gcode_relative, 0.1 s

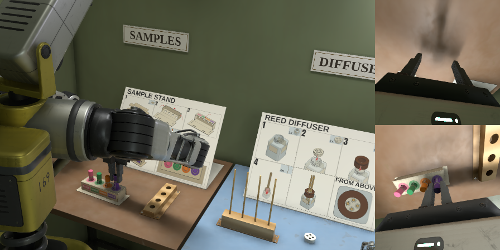R 423 -74 77, 1 0 -100, -33 -94 0, 15. L 583 136 61, 0 0 -100, 96 -29 0, 75. Base. Camera -652 -402 782, 91 8 -41, 11 -99 5

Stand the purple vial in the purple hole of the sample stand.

T1 G91 G1 X0.1 Y0.1 Z-2.2 A0.0 B0.0 C0.0 S9.3
